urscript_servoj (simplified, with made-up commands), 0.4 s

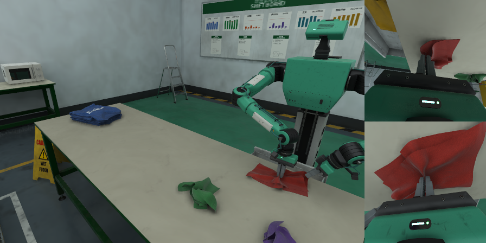R joints 75 7 -100 75 79 -74 -109, 596 54 830, -1 1 -100, -1 -100 -1, 4. L joints 68 51 -92 100 102 -48 -54, 555 165 863, 0 -59 -81, 100 0 0, 3. Torso joints 686. Base. Camera 1563 296 1459, -67 -64 -37, -69 72 0
right: servoj([1.3089, 0.1208, -1.7423, 1.3004, 1.3726, -1.3002, -1.9084])
right: rq_move(246)
left: servoj([1.1822, 0.8971, -1.6093, 1.7423, 1.7844, -0.8317, -0.9444])
left: rq_move(247)
set_torso([0.686])
set_base([0.000, 0.000, 0.0000])

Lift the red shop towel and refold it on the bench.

right: servoj([1.3099, 0.1192, -1.7522, 1.2982, 1.3623, -1.3059, -1.9035])
right: rq_move(211)
left: servoj([1.1842, 0.9034, -1.6070, 1.7440, 1.7897, -0.8388, -0.9494])
left: rq_move(255)
set_base([0.000, 0.000, 0.0001])
